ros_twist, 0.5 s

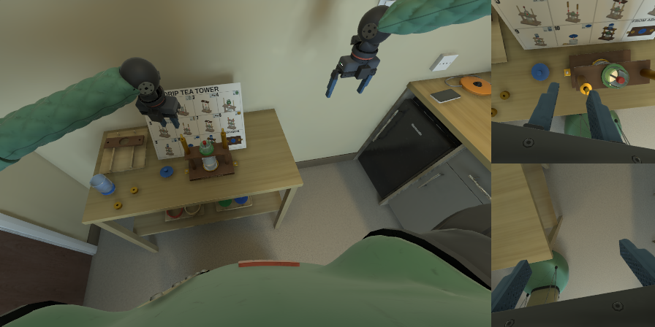R 662 -477 339, 0 0 -100, 0 -100 0, 110. L 668 139 294, 19 -5 -98, -32 -95 -2, 35. Base. Camera 132 -17 806, 54 -11 -84, -19 -98 0

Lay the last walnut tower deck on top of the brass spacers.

right_twist: {linear: {x: 0.000, y: 0.001, z: 0.001}, angular: {x: 0.00, y: 0.00, z: 0.00}}
right_gripper: {position: 0.110}
left_twist: {linear: {x: 0.100, y: 0.160, z: -0.094}, angular: {x: 0.09, y: 0.07, z: -0.68}}
left_gripper: {position: 0.035}
cmd_vel: {linear: {x: 0.000, y: 0.000}, angular: {z: 0.000}}
